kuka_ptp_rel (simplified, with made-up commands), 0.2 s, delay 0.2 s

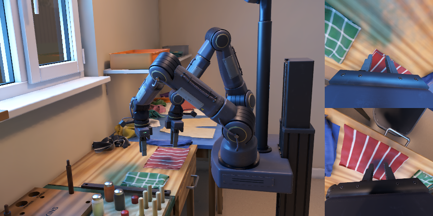R joints -64 43 -40 119 12 32 -10, 362 -35 847, 9 -1 -100, -50 86 -5, 30. L joints -5 49 21 93 -43 56 -100, 484 57 834, 0 -1 -100, 50 -86 1, 38. Torso joints 466. Base. Camera 41 1355 1353, 25 -94 -23, -97 -25 -4

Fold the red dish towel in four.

R: PTP_REL {A1 -4.37, A2 3.46, A3 -0.15, A4 -0.71, A5 4.03, A6 -0.44, A7 8.54}
L: PTP_REL {A1 0.74, A2 0.37, A3 1.16, A4 0.80, A5 -1.33, A6 0.07, A7 -5.60}
L: GRIP(40.7)
